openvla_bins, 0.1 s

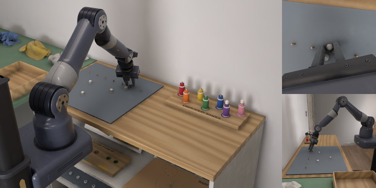R -55 -55 2029, 11 58 81, 98 8 -20, 26. Base. Camera 1009, -3 -86 -51

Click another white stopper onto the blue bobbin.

128 129 129 128 128 128 59 128 128 128
